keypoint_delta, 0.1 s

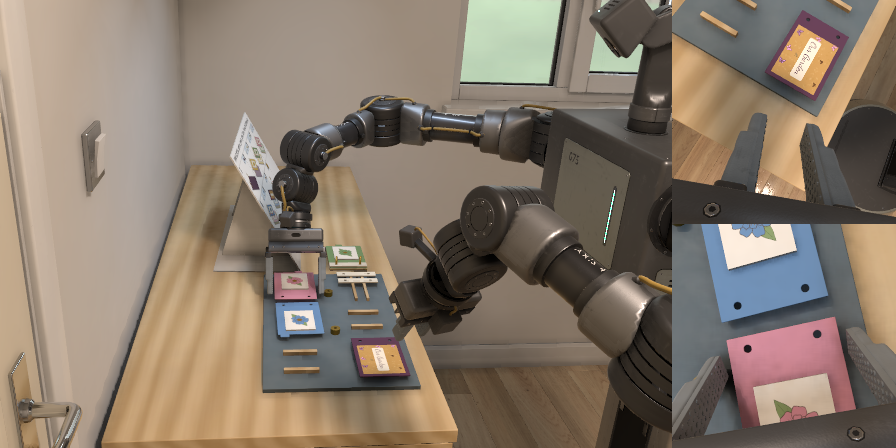R -57 635 1233, 4 88 -47, -100 0 -9, 92. L 130 507 867, -23 82 52, 91 -1 40, 28. Base. Camera 1483, 1 37 93, 100 -4 0

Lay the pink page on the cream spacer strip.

R500500500486501499512501501 L500500500500500500500500500 B500500500
